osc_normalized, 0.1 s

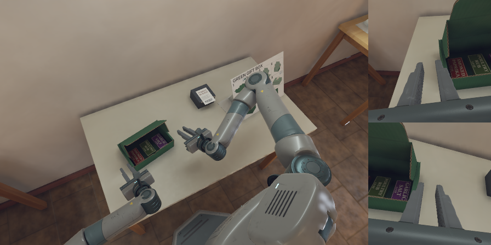R 567 -163 168, 84 0 -55, 0 -100 0, 24. L 568 165 169, 84 0 -55, 0 -100 0, 24. Base. Camera 161 203 1149, 38 -35 -85, -63 -78 4

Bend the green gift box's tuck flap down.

[0.020, 0.002, -0.006, -0.020, 0.020, 0.070, 0.63, 0.013, -0.002, 0.018, 0.035, -0.012, -0.070, 0.63, 0.000, 0.000, 0.000]
